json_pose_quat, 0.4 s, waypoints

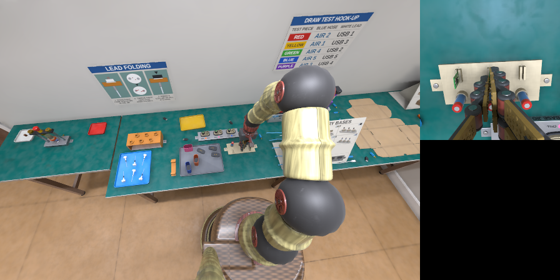R 515 -12 56, 0 0 -100, -12 99 0, 0. Base. Camera 45 192 930, 51 0 -86, 1 -100 0
{"arm": {"position": [0.515, -0.012, 0.056], "rotation": [0.001, 0.061, -0.998, 0.000], "gripper": 0.000}, "base": [0.000, 0.000, 0.000]}

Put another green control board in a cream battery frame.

{"arm": {"position": [0.528, 0.004, 0.120]}}
